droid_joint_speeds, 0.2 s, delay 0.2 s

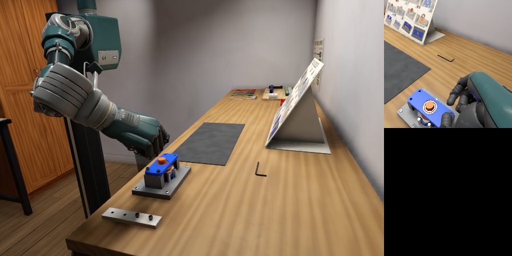R joints 37 41 17 53 67 -98 -36, 544 -443 108, -18 49 -86, 94 34 0, 4, tips 18 33 106, 19 61 108, 7 43 74, -10 40 66, -21 39 59. Torso joints 712. Base. Camera 832 -896 318, -35 89 -30, 94 35 -6

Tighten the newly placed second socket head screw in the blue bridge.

[-0.15, 0.02, -0.16, 0.33, -0.07, 0.08, -0.66, 0.95, 0.000, 0.000, 0.000, 0.000, 0.000, 0.000, 0.000, 0.000, 0.000, 0.000, 0.000, 0.000, 0.000, 0.000, 0.000, 0.000, 0.000, 0.000, 0.00]
